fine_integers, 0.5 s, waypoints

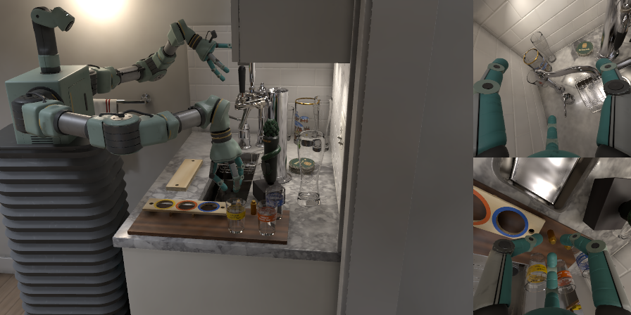R 627 -234 97, 18 -2 -98, 98 -12 18, 33, tips 0 -26 146, 20 12 146, -20 12 146. L 602 333 356, 81 -11 -57, -14 -99 0, 142, tips 0 82 147, 71 -41 147, -71 -41 147. Base. Camera 681 -1472 678, -3 93 -37, 100 3 -2
62676,-23421,9705,22478,19827,1857,3258,0,-2604,14618,2017,1173,14588,-2048,1153,14579,60195,33329,35626,27265,-1881,14218,14210,0,8201,14657,7106,-4103,14655,-7108,-4102,14654,0,0,0

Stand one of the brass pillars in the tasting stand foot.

64444,-25133,9707,22369,19722,2087,3828,0,-2725,14646,2367,1343,14683,-2362,1325,14664,60190,33335,35634,27265,-1881,14219,14210,0,8202,14656,7110,-4105,14652,-7111,-4104,14652,-2,-6,0
